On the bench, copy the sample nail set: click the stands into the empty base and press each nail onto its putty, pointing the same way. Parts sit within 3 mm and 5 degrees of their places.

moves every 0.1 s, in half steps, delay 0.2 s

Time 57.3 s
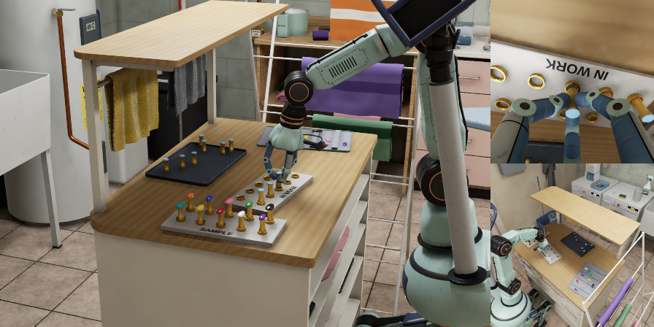C521 R521676678482598504431490429006t500489645i510505645m491505645e611578670

R500514500t501515491i482485486m514491491
R499512502t501515491
R500514500t501518490i480484484m517489489
R500516500t501520488i477483481m520488486
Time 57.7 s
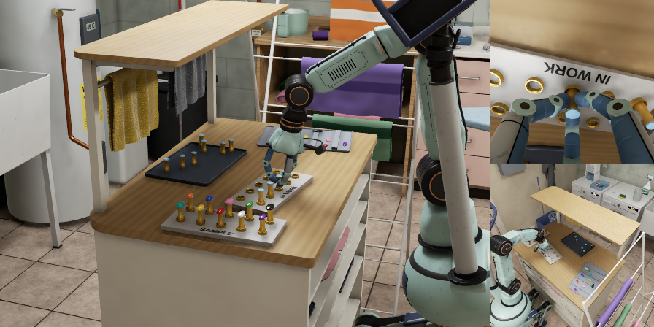C521 R521679678481598504431490429006t500489645i510505645m491505645e610579670

Rt501522486i475481478m523487483
Rt501522486
Rt501521487m522487484
Rt501521487
hold
R499504502
R499494502
Rt501522486
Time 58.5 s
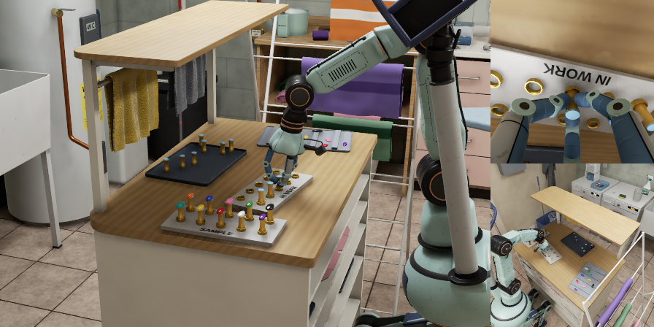C521 R522679678481598504431490429005t500489645i510505645m491505644e610579670

R500496500
R500496500500500500500
hold
Rt501517490i480485485m517490489
R499498502t500506497i493495496m506496497
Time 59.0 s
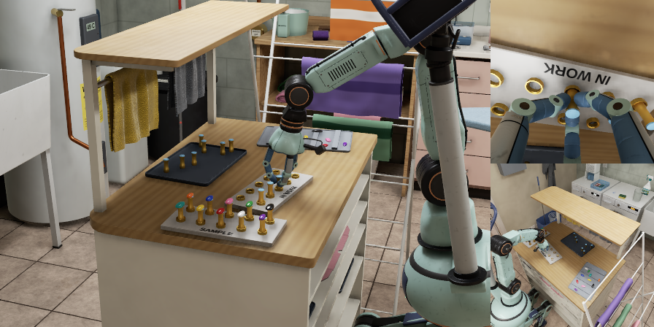C521 R522679678482598504431490429006t500489645i510505645m491505645e610579670

R499500502t500499500i501500500m499500500
Rt500497500i502501500m497501500
R500496500t500495500i504502500m496502500
R500484500t500486501i511507500m487507501
R497470503i512508500m488507501
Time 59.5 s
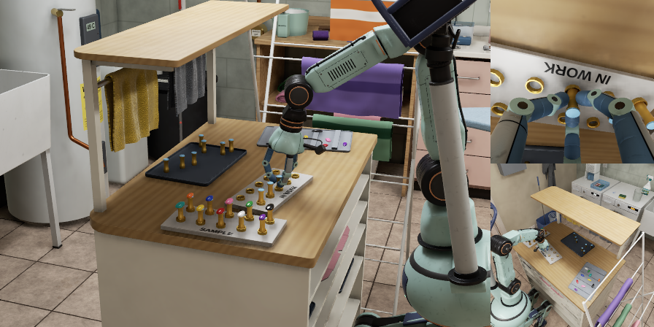C521 R522678678482598504431490429011t500486645i513507646m489506645e610579670

R484458513502500501500i508506501
R468452528503500503500
R448462545503500508500
R433476560504502511500
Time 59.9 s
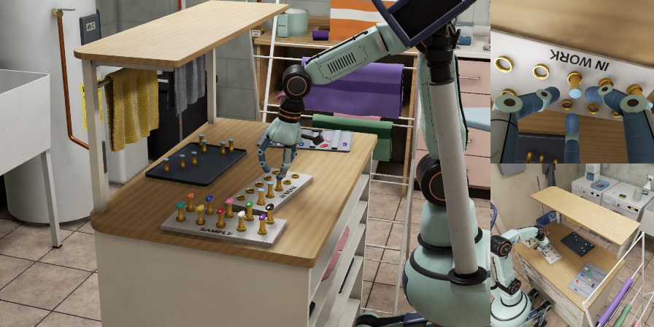C521 R520672679482598505431490429036t500474646i523513646m478512646e612578670

R427492564506502511500
R425502568507500509500
R426508566505500509500
R424514565505500509500
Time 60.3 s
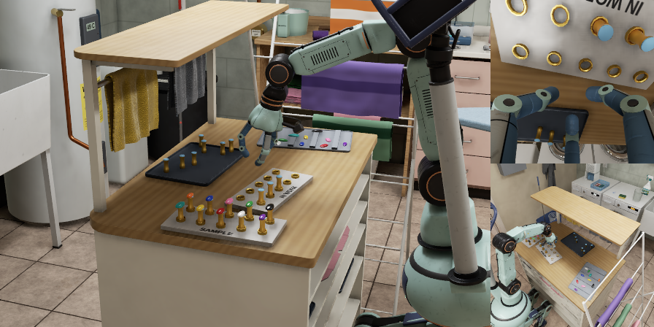C521 R504666692475596508431488429038t500473647i524514647m477513646e603580671

R423516567504500511500
R425516568504500511500
R425512568506500511500
R427508564507500509500
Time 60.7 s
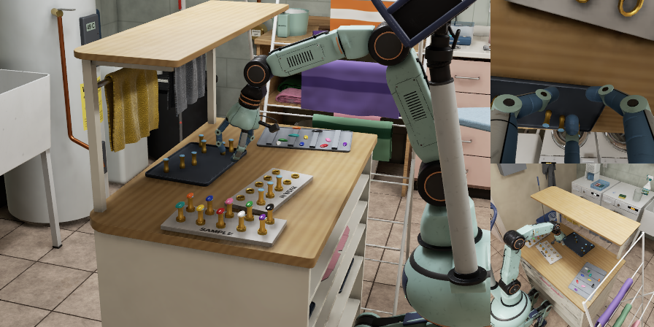C521 R487669707469594510432485428038t500473647i524514647m477513646e589586675

R431506559507502509500
R435506555504502511500
R444504548504500511500
R455502539505500509500
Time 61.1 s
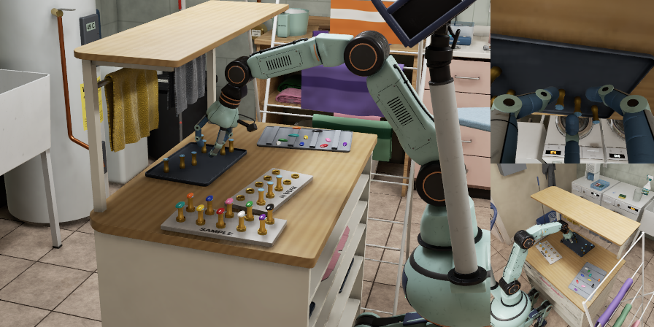C521 R471670721463592514433484428038t500473647i524514647m477513646e575594682

R467502527504500506500
R476504520
R488502512501500503500
R496500505
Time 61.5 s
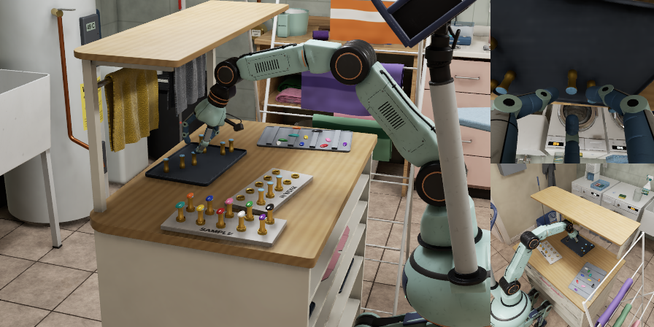C521 R462671729459590516433482427038t500473647i524514647m477513646e568601686

hold
hold
R499518497t500505500i495497500m504498500
R499532497
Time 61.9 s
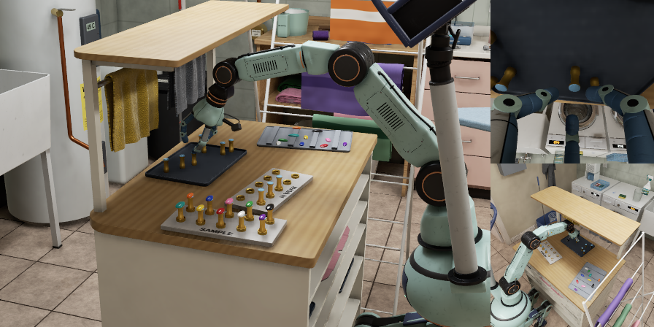C521 R461671730458589517434482427038t500473647i524514647m477513646e567602687

R499538497t500505500i495497500
R501536498t500505500i495497499m504498500
R501524498t500505500i495497499
R500514500t500505500i495497500m504498500
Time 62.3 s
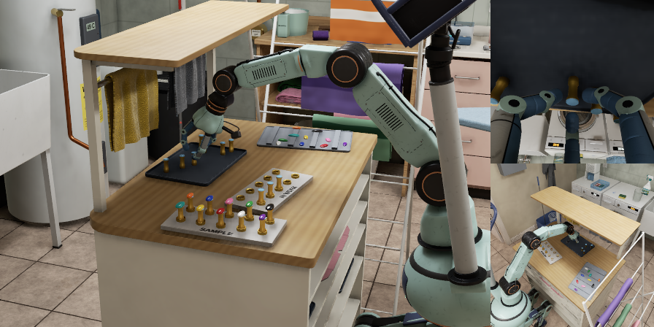C521 R461678729458589517434482427028t500478647i519511647m480511646e566603687

Rt500505500m504498500
R500502500t500505500i496498500m504498500
R500500500t500505500i496497500m504498500
Rt500505500i496497500m504498500
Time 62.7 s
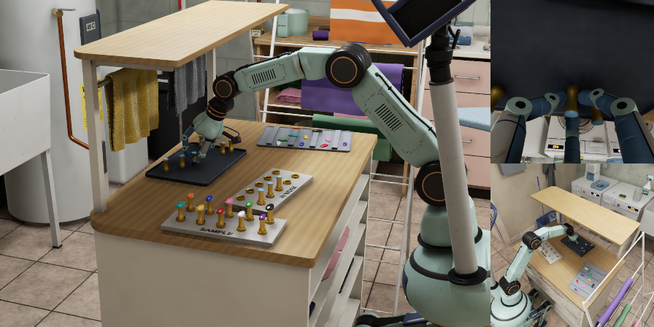C521 R461680729458589517434482427019t500484647i514509647m484510646e565603687

Rt500502500i496497500m504498500
Rt500502499i497498498m502498499
Rt500507496i491494494m508495495
R501498498t500512493i486491490m513492491
